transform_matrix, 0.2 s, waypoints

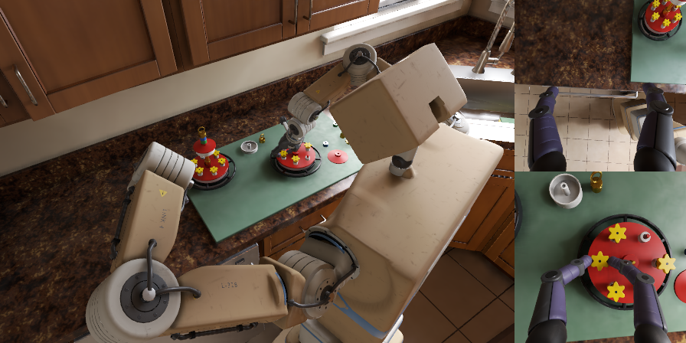R 482 -197 80, 44 -17 -88, -37 -93 0, 24, tips 0 -21 146, 0 19 147. L 407 351 294, 46 -8 -88, -17 -98 0, 126, tips 0 75 146, 0 -74 147. Base. Camera -127 521 917, 52 -49 -70, -72 -70 -4
right matrix: 0.818 -0.370 0.440 0.482 -0.327 -0.929 -0.173 -0.197 0.473 -0.003 -0.881 0.080; gripper: 0.024; thumb: 0.000 -0.021 0.146; index: 0.000 0.019 0.147
left matrix: 0.868 -0.174 0.465 0.407 -0.154 -0.985 -0.082 0.351 0.472 0.000 -0.882 0.294; gripper: 0.126; thumb: 0.000 0.075 0.146; index: 0.000 -0.074 0.147
base: 0.000 0.000 0.000

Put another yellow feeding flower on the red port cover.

right matrix: 0.825 -0.364 0.433 0.482 -0.320 -0.931 -0.174 -0.196 0.467 0.005 -0.884 0.081; gripper: 0.036; thumb: 0.000 -0.027 0.147; index: 0.000 0.025 0.147
left matrix: 0.870 -0.172 0.462 0.408 -0.151 -0.985 -0.083 0.351 0.469 0.002 -0.883 0.294
base: 0.000 0.000 -0.001
